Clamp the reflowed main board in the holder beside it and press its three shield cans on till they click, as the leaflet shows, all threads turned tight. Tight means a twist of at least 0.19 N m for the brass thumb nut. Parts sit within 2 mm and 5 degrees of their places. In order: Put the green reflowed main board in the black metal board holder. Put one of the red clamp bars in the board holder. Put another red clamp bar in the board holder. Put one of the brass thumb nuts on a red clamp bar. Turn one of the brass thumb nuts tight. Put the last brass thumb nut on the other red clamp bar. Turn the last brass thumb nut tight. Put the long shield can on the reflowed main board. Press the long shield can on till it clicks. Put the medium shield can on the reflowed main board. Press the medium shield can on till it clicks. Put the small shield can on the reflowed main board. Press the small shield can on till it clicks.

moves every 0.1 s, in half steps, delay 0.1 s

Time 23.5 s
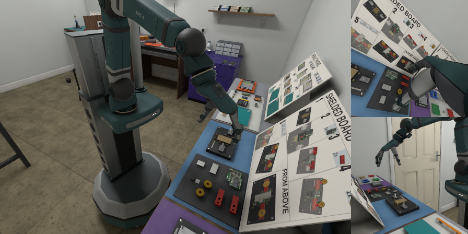C535 R534571344500600499570500429096t515488623i521606624m504606625e451501425

hold
E494501
E477504
E452508
E423512
E395516
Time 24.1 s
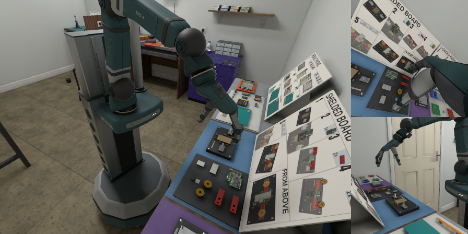C535 R534571344500600499570500429096t515488623i521606624m504606625e451501425

E371520
E351523
E337525
E328527
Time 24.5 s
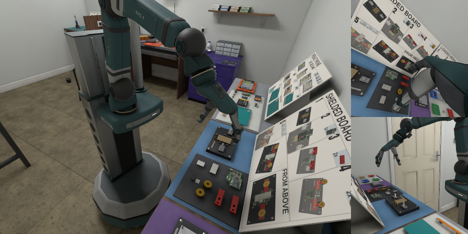C535 R534571344500600499570500429096t515488623i521606624m504606625e451501425

E326527
E331527
E342525
E358522
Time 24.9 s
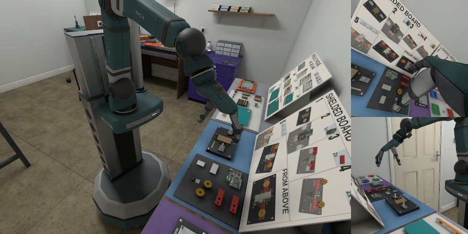C535 R534571344500600499570500429096t515488623i521606624m504606625e451501425

E380519
E406515
E436510
hold
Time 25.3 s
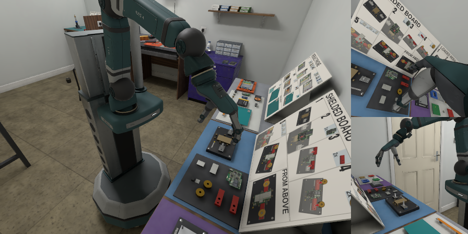C535 R534571344500600499570500429096t515488623i521606624m504606625e451501425

hold
hold
hold
hold
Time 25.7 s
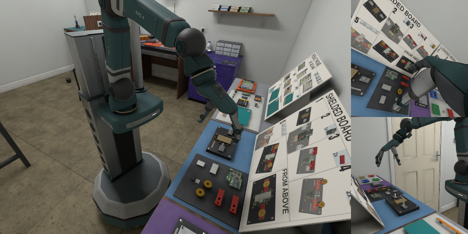C535 R534571344500600499570500429096t515488623i521606624m504606625e451501425

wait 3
Ri498500500m500487500
Ri496500500m500461491
Ri495500500m501443468
Rm502453454
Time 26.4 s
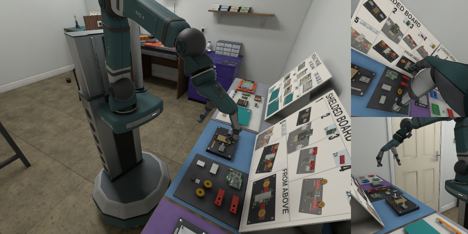C535 R534571344500600499570500429089t515488623i518605624m504579621e451501425

Ri498500500m502477460
hold
Rm500499492
hold
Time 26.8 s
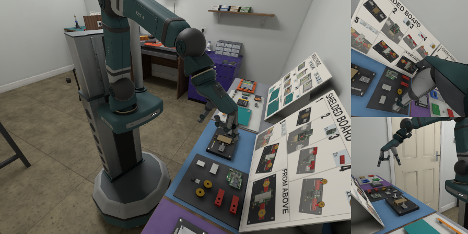C535 R534571344500600499570500429072t515488623i516605624m506544575e451501425

hold
hold
Re500494498
R500502500e502488498
Re503484496
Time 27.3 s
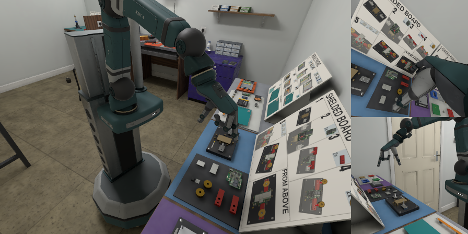C535 R534571344500600499570500429072t515488623i516605624m506544574e451500424

Re503482496
Re505478497
Re505474495
Re505472495
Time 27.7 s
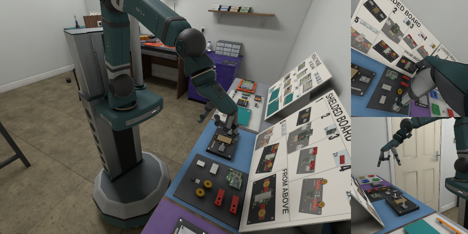C535 R534571344500600499570500429072t515488623i516605624m506544574e452497424

Re507470493
Re508466491
Re510464492
Re510462490
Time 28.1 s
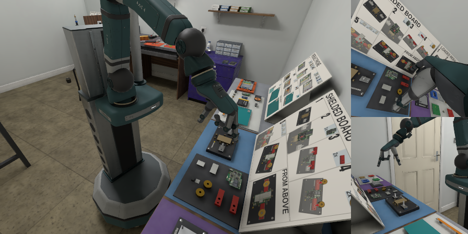C535 R534571344499600499570500429072t515488623i516605624m506544574e454489422

Re510462488
Re512460488
Re513460486
Re515460486
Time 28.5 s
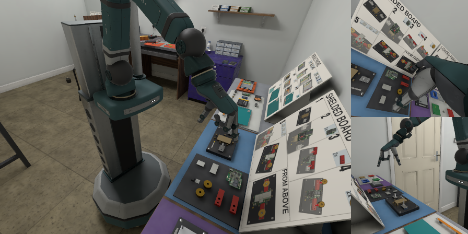C535 R534572344499600500570500429072t515488623i516605624m506544574e456480419

Re515462484
Re515462484
Re515462484
Re517464483
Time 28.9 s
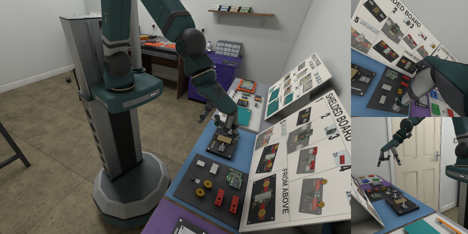C535 R534571344499600500570500429072t515488623i516605624m506544574e459472416

Re517464483
Re517464483
Re518466481
Re518468481
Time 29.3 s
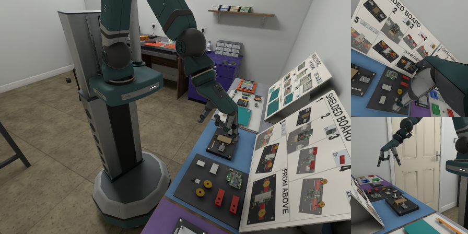C535 R534571344499600500570500429072t515488623i516605624m506544574e462466413

Re518468481
Re520468481
Re520468479
Re517474483
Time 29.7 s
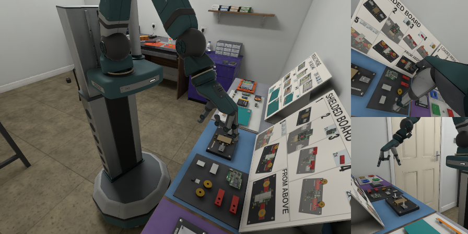C535 R534571344499600499570500429072t515488623i516605624m506544574e467458408

Re513480486
R500498500e510484490
Re510484490
hold
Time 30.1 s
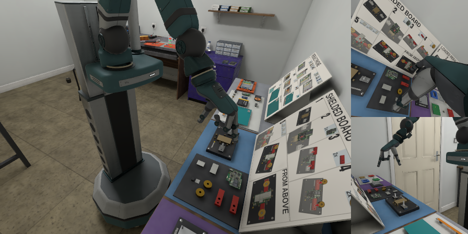C535 R534571344499600499570500429072t515488623i516605624m506544574e470454405

Re505490495
R500498500
hold
hold
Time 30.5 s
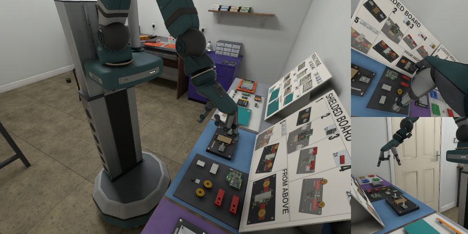C535 R534571344500600499570500429072t515488623i516605624m506544574e471453404

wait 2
R502500502 B500500498
R505500505500498500500 B500500495
R507500507 B500500490
R507498507500498500500 B500500486
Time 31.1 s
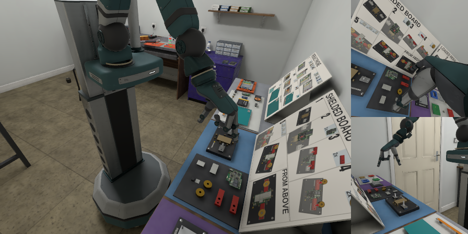C535 R534571344500600499570500429072t515488623i516605624m506544574e470453404

R510498512500496500500 B500500483
R516500517500496500500 B500500481
R519500521500494500500 B500500480
R523500523500494500500 B500500479
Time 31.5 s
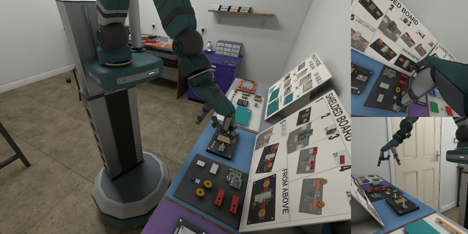C535 R531571341500600500569500427072t515488623i516605624m506544574e469453403

R525498525500492500500 B500500478
R525500527500492500500 B500500479
R528500526500492500500 B500500481
R528500526500494500500 B500500483
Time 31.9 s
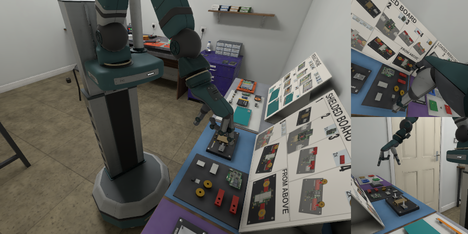C535 R530571340500600499568500427072t515488623i516605624m506544574e468453402

R527500526500494500500 B500500486
R523500523500494500500 B500500490
R519498521500494500500 B500500494
R516498516
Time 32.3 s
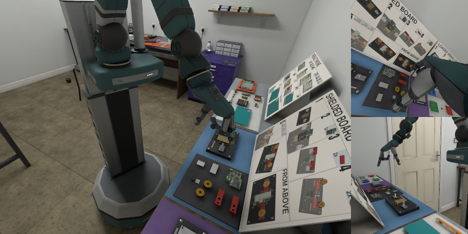C535 R531571341500600500569500428072t515488623i516605624m506544574e469453403

R512500514500498500500
R510500510500498500500
R508500508500498500500
hold
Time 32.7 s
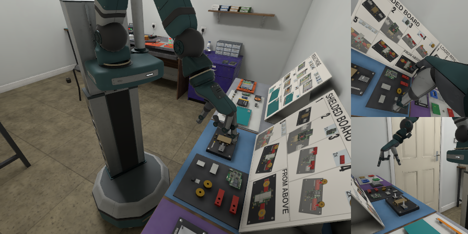C535 R533571343500600500571500429072t515488623i516605624m506544574e469453403

hold
hold
B500500499
B500500494
B500500486
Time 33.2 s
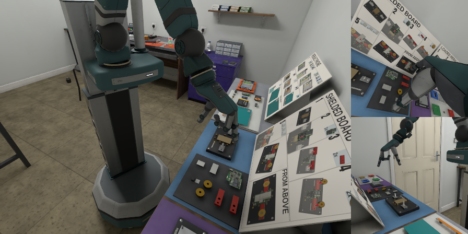C535 R534571344500600500571500429072t515488623i516605624m506544574e469453403

B500500476
R498500498 B500500467
B500500459
B500500452
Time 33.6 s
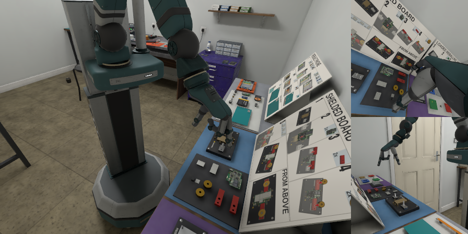C535 R526571336500600500565500424072t515488623i516605624m506544574e465453400

B500500445
B500500438
R498500498 B500500432
B500500426
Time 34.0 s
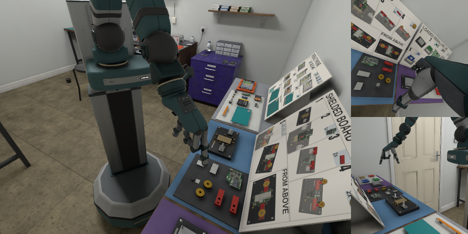C535 R507571322500600500551500414072t515488623i516605624m506544574e457453395

B500500423
B500500420
B500500417
B500500415
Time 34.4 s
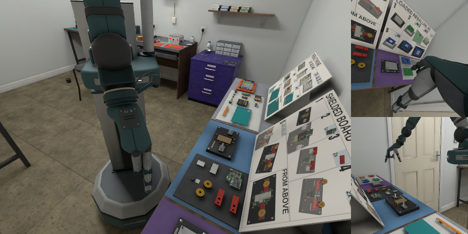C535 R481571310500600500533500406072t515488623i516605624m506544574e448453391

B500500415
B500500416
B500500418
B500500420
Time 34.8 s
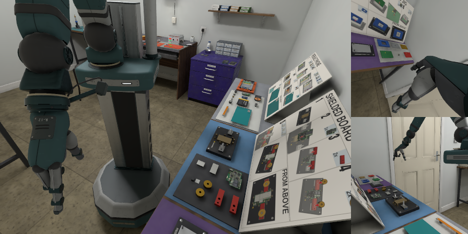C535 R447571302500600500509500400072t515488623i516605624m506544574e435453389

B500500424
B500500429
B500500434
B500500440
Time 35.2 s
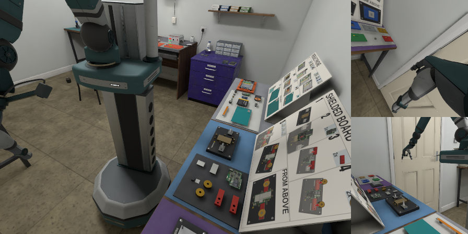C535 R415571303500600500486500401072t515488623i516605624m506544574e423453390

B500500447
R500500500 B500500454
B500500462
B500500471
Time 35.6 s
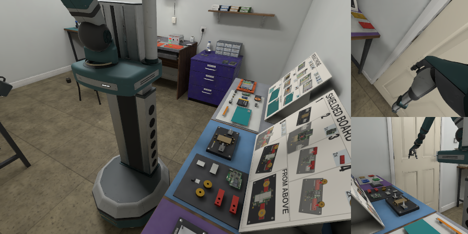C535 R390571308500600500469500405072t515488623i516605624m506544574e413453393

R502498501 B500500480
B500500489
R503500499 B497500497
B487500500
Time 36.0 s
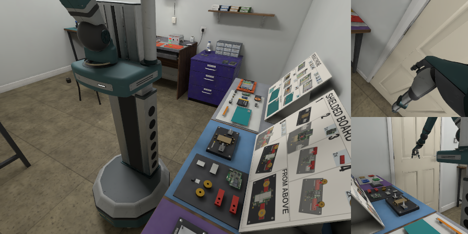C535 R384571311500600500464500407072t515488623i516605624m506544574e412453394

B473500501
B459500500
B448500500
B442500500
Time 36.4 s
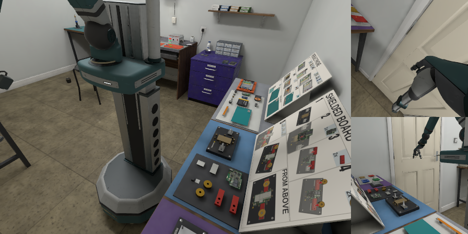C535 R391571322500600500464500407072t515488623i516605624m506544574e420453407

B440500500
B443500500
B449500500
B460500500
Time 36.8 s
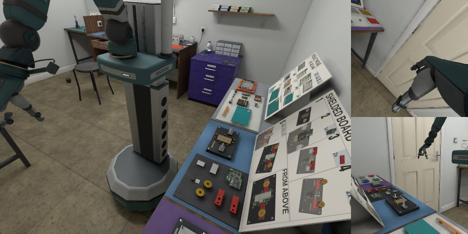C535 R403571343500600500464500407072t515488623i516605624m506544574e432453428

B473500500
R497502496
hold
hold
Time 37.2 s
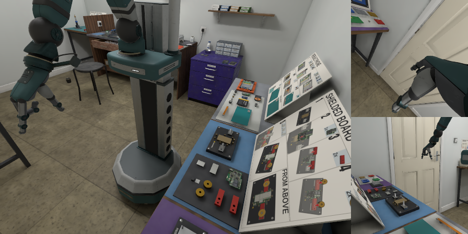C535 R408571351500600500464500407072t515488623i516605624m506544574e435453434

hold
hold
hold
hold
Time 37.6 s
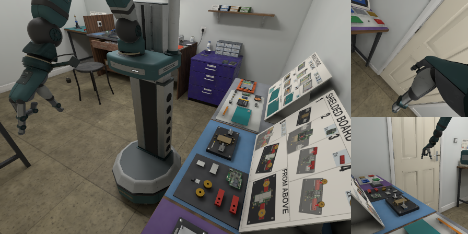C535 R408571351500600500464500407072t515488623i516605624m506544574e435453434

hold
hold
E503500
E514500
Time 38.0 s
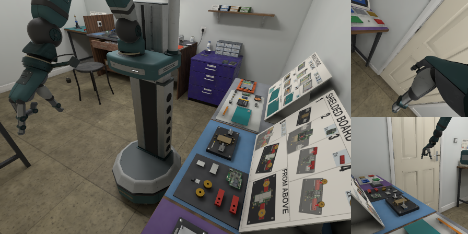C535 R407571351500600500464500407072t515488623i516605624m506544574e435453434

E530499
E550499
E571499
E592498
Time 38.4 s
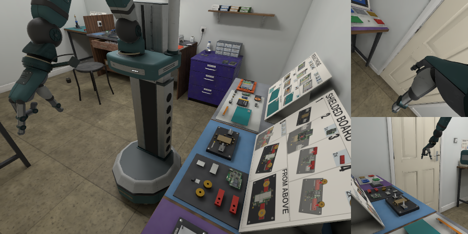C535 R407571351500600500464500407072t515488623i516605624m506544574e435453434

E611498
E628497
E644497
E658497
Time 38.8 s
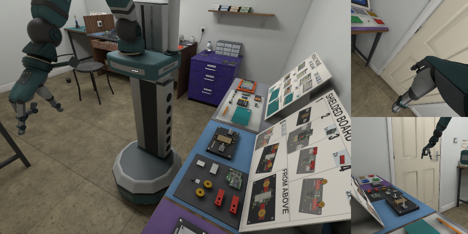C535 R407571351500600500464500407072t515488623i516605624m506544574e435453434

E669497
E679497
E686496
E691496
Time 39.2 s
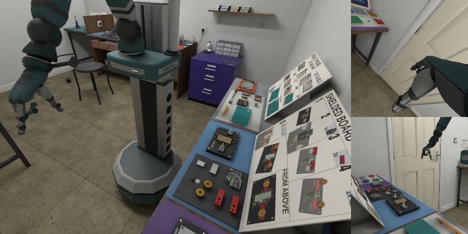C535 R407571351500600500464500407072t515488623i516605624m506544574e435453434

E692496
E691497
E688497
E682497
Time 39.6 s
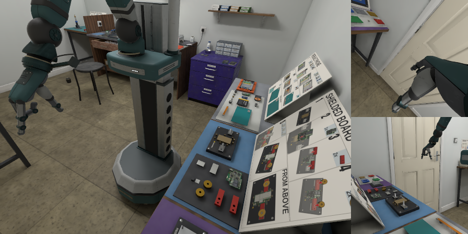C535 R407571351500600500464500407072t515488623i516605624m506544574e435453434

E674496
E663497
E650497
E635497
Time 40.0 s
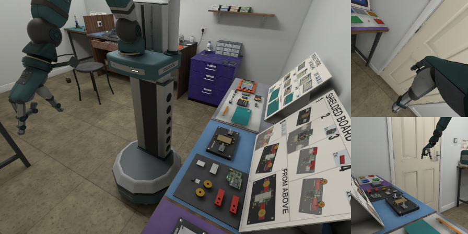C535 R407571351500600500464500407072t515488623i516605624m506544574e435453434

E619497
E600498
E580499
E559499
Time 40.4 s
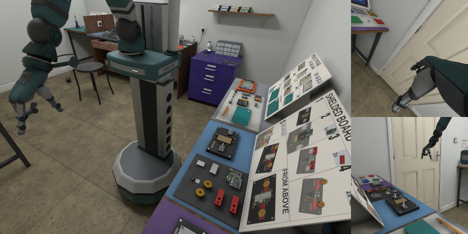C535 R407571351500600500464500407072t515488623i516605624m506544574e435453434

E537499
hold
hold
hold
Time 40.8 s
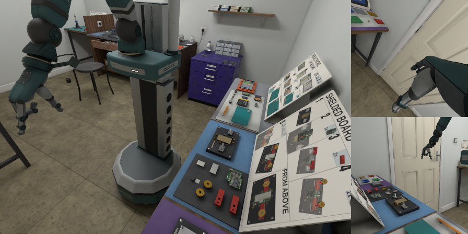C535 R407571351500600500464500407072t515488623i516605624m506544574e435453434

hold
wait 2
R503500500t500501500i500499500
R522502498501494502500t500512501i499489501
R545504494500486503500t500514501i499488501
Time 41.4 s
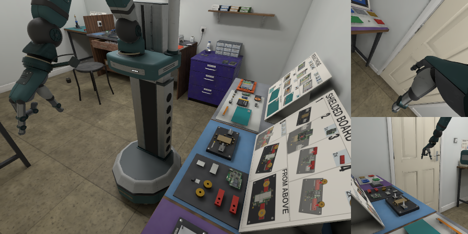C535 R409571351500600500466500406067t515491624i515602625m506544574e436453434

R570504491501478504500t500514499i500485495
R592506488502470506500t500511493i500487490
R602506488501466507500i500493493
R605508488501466507500t500503494i500497495
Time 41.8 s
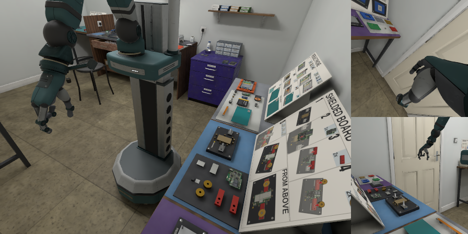C535 R423572349496600501482500402042t515507621i515584618m506544574e439453433

R605508488500468506500t500502495i500500499
R606508487500468506500t500505499i500496499m500500499
R608508488500466506500t498502498i500500499m501500500
R609508487500466506500t500500498
